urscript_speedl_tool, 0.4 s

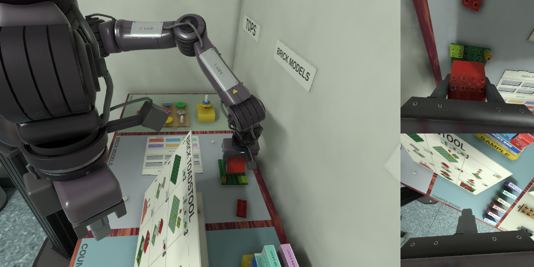R -118 282 170, 0 100 0, 62 0 -78, 0. L 147 566 610, -1 94 34, -100 2 -9, 63. Base. Camera 642, 2 59 80, 100 -4 0

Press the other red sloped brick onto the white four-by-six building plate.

speedl(in_tool([0.003, -0.003, -0.002, 0.00, 0.00, 0.00]), a=5) # right
rq_move(253) # right
speedl(in_tool([-0.036, -0.002, -0.029, -0.05, 1.25, 0.06]), a=5) # left
rq_move(131) # left
set_base([0.000, 0.000, 0.000])
